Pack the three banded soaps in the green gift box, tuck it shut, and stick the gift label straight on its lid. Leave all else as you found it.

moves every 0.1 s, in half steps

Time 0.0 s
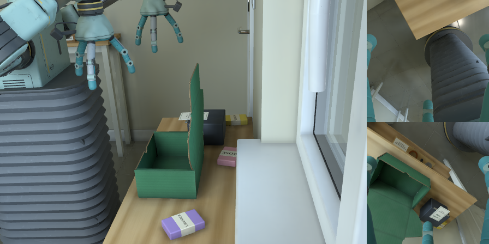C523 R446568485500600500505500600142t500418647i571541647m429541647e412534429 L478566559500600500495500400142t500582647i571459647m429459647e459517627

R497498502 L497498502t500499500i499500500m501500500
L496506522500478500500t500491500i492505500m508505500
L494522555500444500500t500488500i490506500m510506500
L494536587500410500500t500489500i490506500m510506500
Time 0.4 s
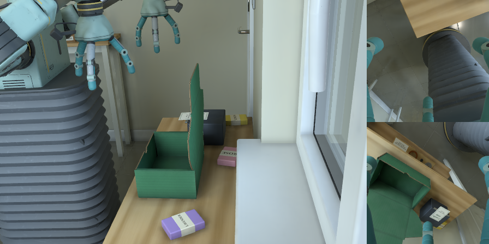C523 R446568485500600500505500600142t500418647i571541647m429541647e412534429 L478566561500600500503500400132t500574647i564463647m436463647e460518629

R498496504 L492544608500390500500t500492500i491505500m509505500
L492546615500380500500t500494500i490505500m510506500
L491548616500376500500t500495500i491505500m509505500
L491548616500376500500t500495500i497502500m503502500
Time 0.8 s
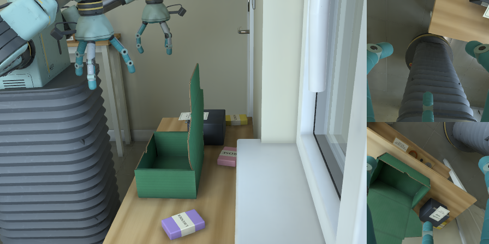C523 R446568485500600500505500600142t500418647i571541647m429541647e412534429 L477574580500600500564500423106t500564647i552470647m448470647e459525645

L489548614500376500500t500493500i497502500m503502500e478566605
L491550616500376500500t500500501i494504500m506504500
L491550616500376500500t500489500i478512498m522512498
L491550616500376500500t500498500i500500499m500499500
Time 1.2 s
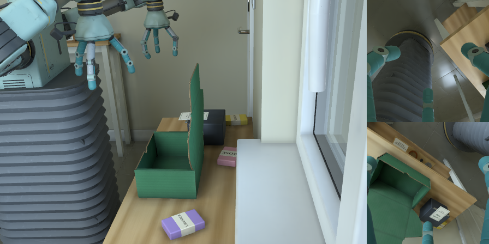C523 R446568485500600500505500600142t500418647i571541647m429541647e412534429 L475582596500600499597500477082t500556648i540477646m460477646e455535661

L491548616500376500500t500498499i506497500m494496500
L493540595500398500500m489494500
L494524562502432499500
R498498501
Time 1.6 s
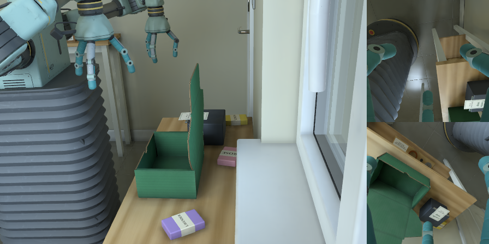C523 R446568485500600500505500600142t500418647i571541647m429541647e412534429 L474588610501600499596500527098t500557647i549472647m451471647e448542673

hold
L497500502501496502500
hold
L498498501
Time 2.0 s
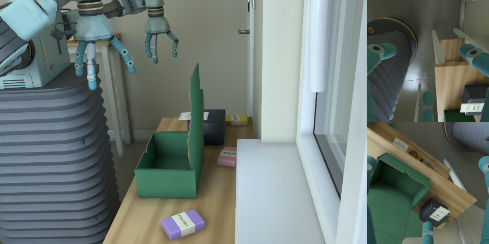C523 R446568485500600500505500600142t500418647i571541647m429541647e412534429 L474588611500600500595500530098t500557647i550472647m450471647e447543674

B500497500
B502489498
B504477496
B505465494
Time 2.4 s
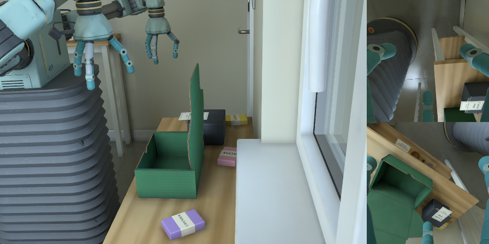C523 R446568482500600499505501600142t500418647i571541647m429541647e412534425 L475589608500600499596500529099t500557647i550472647m450471647e448543670

B506454493
B508445491
B509439490
B510435489
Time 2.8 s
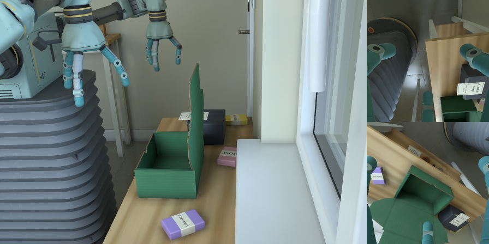C523 R446568457500600500508500600142t500418647i571541647m429541647e410534403 L478588582500600500596500527099t500557647i550472647m450471647e453543646

B510433489
L497498502 B510432489
B509434490
B508439490
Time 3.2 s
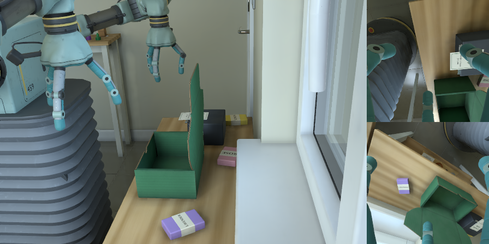C523 R446568424500600500511500599142t500418647i571541647m429541647e408534374 L481588548500600500597500524099t500557647i550472647m450471647e458543617

B508446491
B507454492
B506464494
B503475496
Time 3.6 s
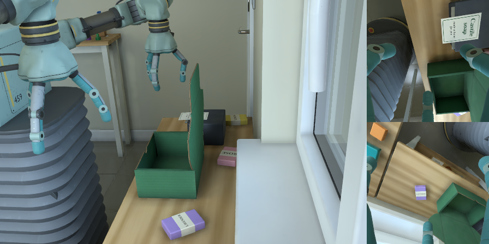C523 R444568405500600501513499599142t500418647i571541647m429541647e406534354 L483588528500600501598500522099t500557647i550472647m450471647e460543595

B502488498
hold
hold
hold
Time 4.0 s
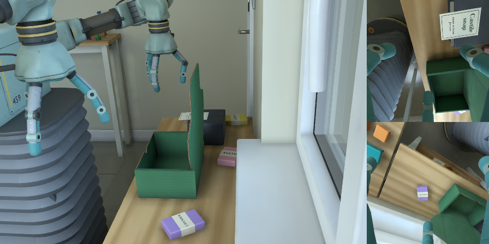C523 R444568404500600500513500599142t500418647i571541647m429541647e405533351 L483588527500600500598500522099t500557647i550472647m450471647e461543592

hold
hold
hold
hold
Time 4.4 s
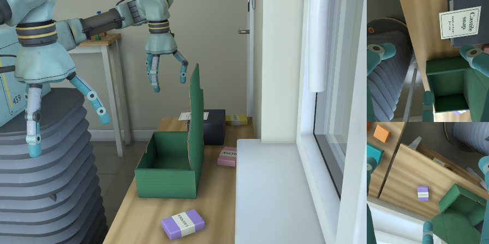C523 R444568403500600500513500599142t500418647i571541647m429541647e405534351 L483588526500600500598500521099t500557647i550472647m450471647e461543592

hold
hold
E512500
E539500
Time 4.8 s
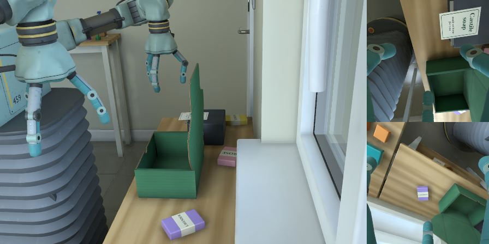C523 R444568403500600500513500599142t500418647i571541647m429541647e405534351 L483588526500600500598500521099t500557647i550472647m450471647e461543592

E573500
E603499
E617499
E610499
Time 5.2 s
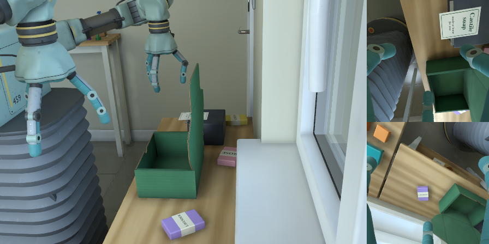C523 R444568403500600500513500599142t500418647i571541647m429541647e405534351 L483588526500600500598500521099t500557647i550472647m450471647e461543592

E582500
hold
hold
hold
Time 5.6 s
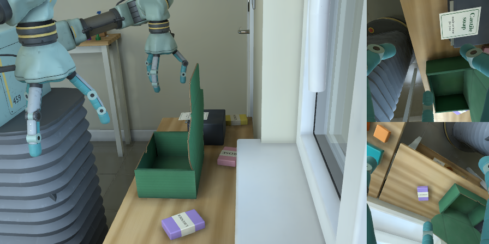C523 R444568403500600500513500599142t500418647i571541647m429541647e405534351 L483588526500600500598500521099t500557647i550472647m450471647e461543592

hold
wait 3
L540518526500484500500
L581540552500466500500
L618560575500450500500
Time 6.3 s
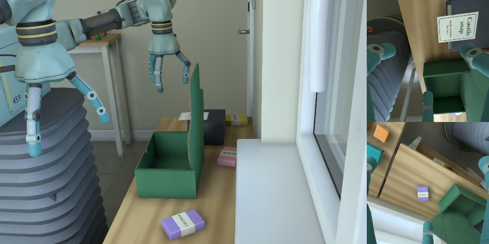C523 R444568403500600500513500599142t500418647i571541647m429541647e405534351 L487590528500600500596500527099t500557647i550472647m450471647e461544593

L635568587500444500500
L639570590500442498500
L641570592500442498500
L641570592502442498500
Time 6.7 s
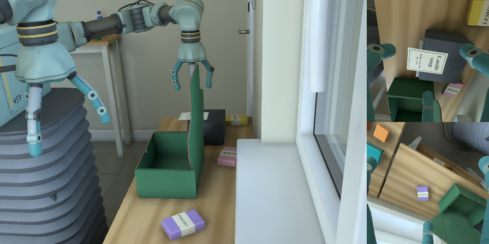C523 R444568403500600500513500599142t500418647i571541647m429541647e405534351 L505599539499600500587501550099t500557647i550472647m450471647e461550594

L639570590502442498500
L635568587502444498500
L627564581500446498500
L600550565500458498500
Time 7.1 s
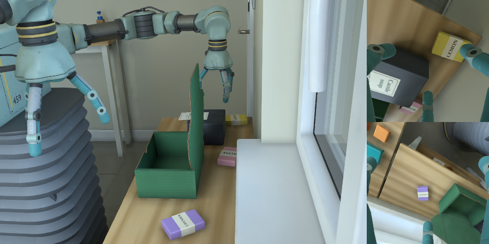C523 R444568403500600500513500599142t500418647i571541647m429541647e405534351 L528611554499600500566501575099t500557647i550472647m450471647e465555587

L562530541500472498500
hold
L508502506
hold
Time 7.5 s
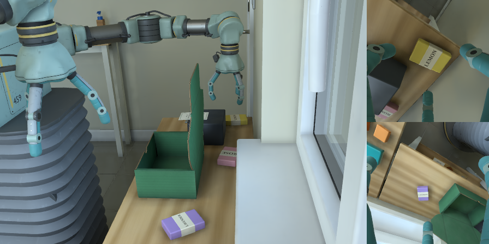C523 R444568403500600500513500599142t500418647i571541647m429541647e405534351 L536615560499600499556501583099t500557647i550472647m450471647e468557581

hold
L500502498t500498500i499500500m501500500
L502526492500496498500t500494500i492504500m508505500
L503554484500494498500i491505500m509505500
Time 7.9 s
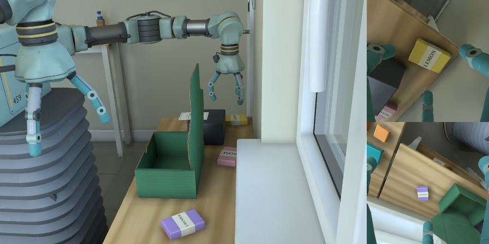C523 R444568403500600500513500599142t500418647i571541647m429541647e405534351 L536616560500600500556501583097t500556647i549472647m451471647e469557581

L501576480500492500500t500497500i496502500m504503500
L501584480500492500500t500499500i497502500m503502500
L499578486t500498500
L500568492t500496500
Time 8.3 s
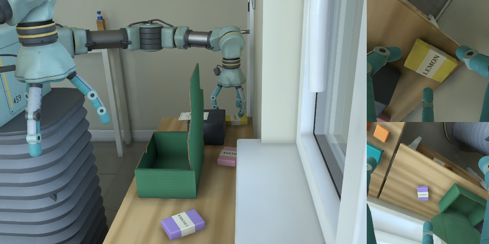C523 R444568403500600500513500599142t500418647i571541647m429541647e405534351 L537626557500600500553500585084t500552647i542476647m458476647e469564578

L498546496t500498500i497502500m503502500
Lt500492499i489506498m511506498
Lt500497500i496502500m504502500
Lt500499500i503498500m497498500
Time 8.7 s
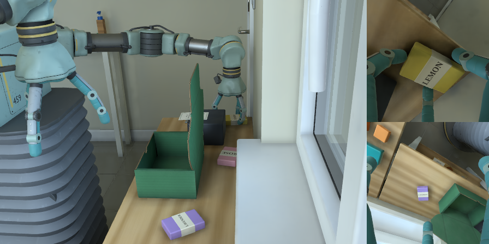C523 R444568403500600500513500599142t500418647i571541647m429541647e405534351 L537634556500600500552500585068t500545646i535480646m465480646e469568577

hold
Lt500502500
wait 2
L496496502
L494494500
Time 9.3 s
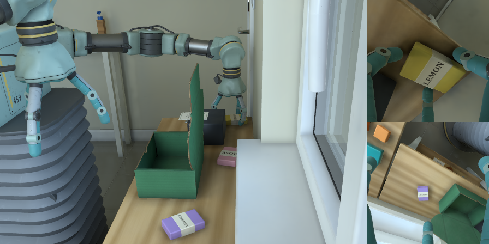C523 R444568403500600500513500599142t500418647i571541647m429541647e405534351 L537634556500600500552500585079t500547646i541476646m459476646e469568577

hold
hold
hold
hold
Lt500492500i493504500m507504500
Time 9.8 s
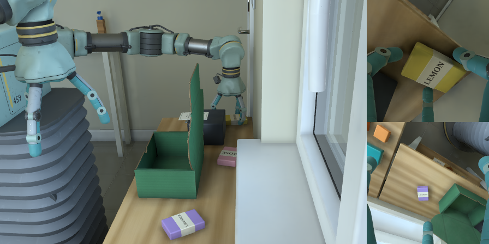C523 R444568403500600500513500599142t500418647i571541647m429541647e405534351 L537634556500600500552500585078t500547646i541476646m459476646e469568578

Lt500488500i490506500m510506500
Lt500488500i490506500m510506500
Lt500489500i490506500m510506500
Lt500498499i498501499m503502499
Lt500495498i493504498m508505498
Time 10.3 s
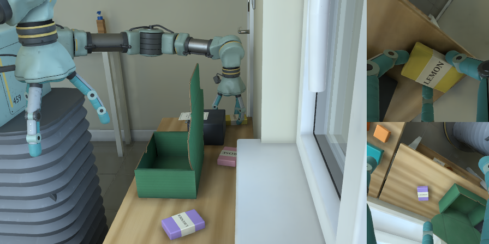C523 R444568403500600500513500599142t500418647i571541647m429541647e405534351 L537634556500600500552500585060t500537647i533481647m467480647e469568578

Lt500490496i487507495m514509495
hold
hold
hold
Li489506497
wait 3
L498482502
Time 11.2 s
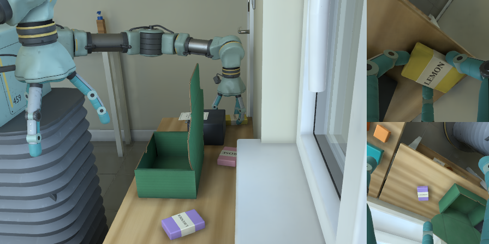C523 R444568403500600500513500599142t500418647i571541647m429541647e405534351 L537634556500600500552500585058t500537646i532482646m467481646e469568578

L498458502
L494422500
L488390495
L465376482m512509496
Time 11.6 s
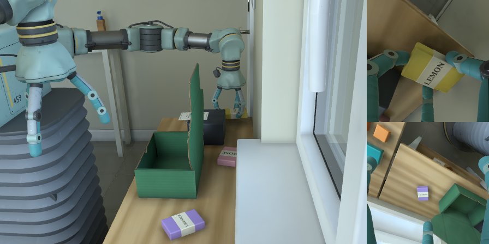C523 R444568403500600500513500599142t500418647i571541647m429541647e405534351 L536626556500600500552500585058t500537646i532482646m467481646e469563579

L432386464500502500500
L397404444500504500500
L368418431
L353426422500504500500
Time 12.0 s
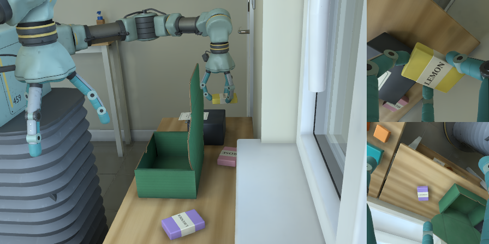C523 R444568403500600500513500599142t500418647i571541647m429541647e405534351 L525610549501600500553500585058t500537646i531482646m467481646e465555588

L347430416500504502500
L353438408500506502500
L366450397500506502500
L385466382500506502500e528502456
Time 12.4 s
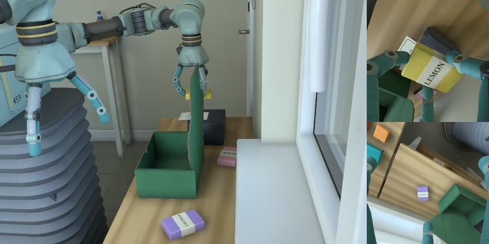C523 R444568403500600500513500599142t500418647i571541647m429541647e405534351 L503601536501600500555500583058t500537646i531482646m467481646e462551592

L410484365
L435502349500504502500
L457518334500504502500
L472530323498506500500
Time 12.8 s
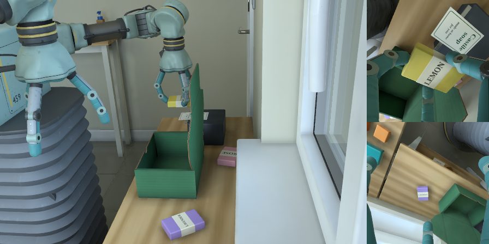C523 R444568403500600500513500599142t500418647i571541647m429541647e405533351 L492600515500600501557500582058t500537646i531482646m467481646e469553579

L480536319498506500500
L482538317498506500500
L484538317
L485532341500504500500
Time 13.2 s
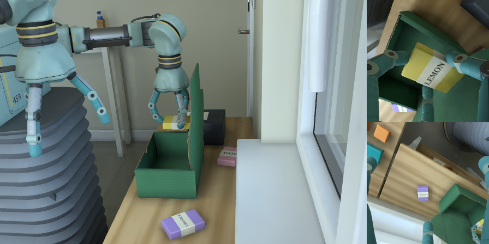C523 R444568403500600500513500599142t500418647i571541647m429541647e405533351 L490605491500600500559500581058t500537646i531482646m467481646e477557555

L488522393
L493510444498502498500
hold
Lm512510496
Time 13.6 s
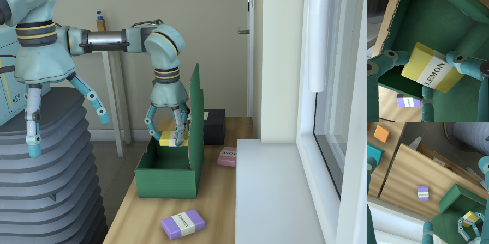C523 R444568403500600500513500599142t500418647i571541647m429541647e405533351 L489609473500600500560500580058t500537646i531482646m467481646e478559542

hold
hold
L498528500
L498558502
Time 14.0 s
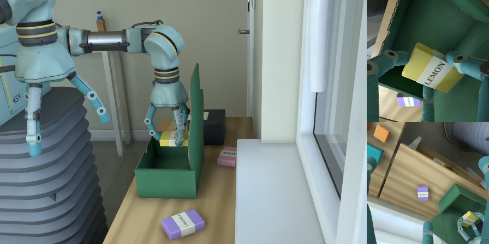C523 R444568403500600500513500599142t500418647i571541647m429541647e405533351 L489609473500600500560500580058t500537646i531482646m467482646e478559542

L500588504
L500598504
L500596504
L498586502
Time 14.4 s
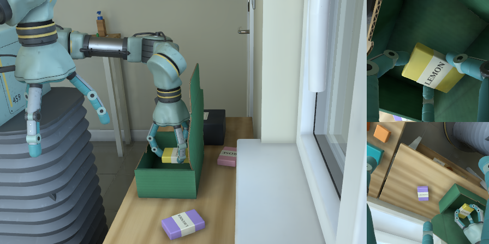C523 R444568403500600500513500599142t500418647i571541647m429541647e405533351 L489621473500600500560500580058t500537646i531482646m467482646e477569543

L498568502
L498550502
L498528502
hold
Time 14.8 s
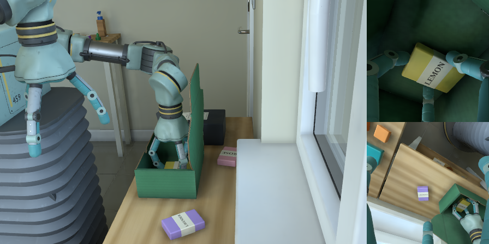C523 R444568403500600500513500599142t500418647i571541647m429541647e405533351 L489632473500600500560500580058t500537646i531482646m467482646e476575543

hold
Li490507498
L498498502
hold
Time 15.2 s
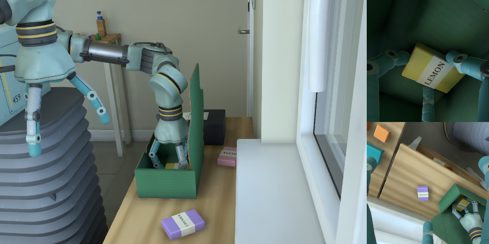C523 R444568403500600500513500599142t500418647i571541647m429541647e405533351 L489633473500600500560500580058t500537646i531482646m467482646e476575543

hold
hold
hold
L500498504
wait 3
R508510506500492500500t500504500i497498500m503498500 Lt500492498i493505498m510507497
R521522511500484500500t500512500i490494500m510494500 Lt500497499i498502499m503502499
